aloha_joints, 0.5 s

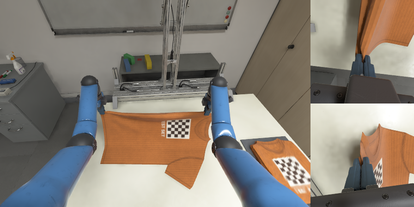R joints 9 46 61 0 -105 -99, 685 -308 239, 5 0 -100, -100 0 -5, 6. L joints 10 48 58 0 -103 -100, 693 319 240, 5 0 -100, -100 0 -5, 5. Torso joints 714. Base. Head 0 45. Camera 112 0 892, 71 0 -71, 0 -100 0
[0.169, 0.836, 1.011, 0.008, -1.794, -1.741, 0.06, 0.154, 0.804, 1.070, 0.006, -1.825, -1.723, 0.07, 0.714, 0.000, 0.000, 0.000, -0.001, 0.787]

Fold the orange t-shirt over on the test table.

[0.174, 0.849, 1.112, 0.021, -1.849, -1.742, 0.07, 0.160, 0.813, 1.179, 0.019, -1.875, -1.723, 0.08, 0.714, 0.000, 0.000, 0.000, -0.001, 0.787]
